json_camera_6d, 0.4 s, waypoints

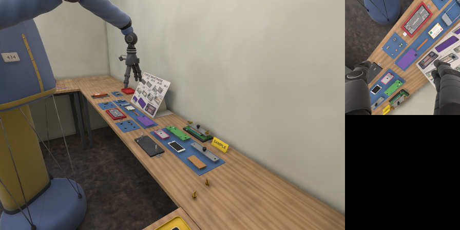R -263 -220 1245, -5 91 41, 26 -38 89, 152, tips 0 -92 177, 15 90 178, -15 90 178. Base. Camera 1422, 5 -91 -41
{"arm": {"position": [-0.263, -0.220, 1.245], "rotation": [-0.963, -0.153, 0.221, 0.264, -0.382, 0.886], "gripper": 0.152, "thumb": [0.000, -0.092, 0.177], "index": [0.015, 0.090, 0.178], "middle": [-0.015, 0.090, 0.178]}, "base": [0.000, 0.000, 0.000]}

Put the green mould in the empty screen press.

{"arm": {"position": [-0.264, -0.221, 1.245], "rotation": [-0.963, -0.152, 0.221, 0.263, -0.382, 0.886], "gripper": 0.152, "thumb": [0.000, -0.092, 0.177], "index": [0.015, 0.090, 0.178], "middle": [-0.015, 0.090, 0.178]}, "base": [0.080, 0.005, 0.043]}
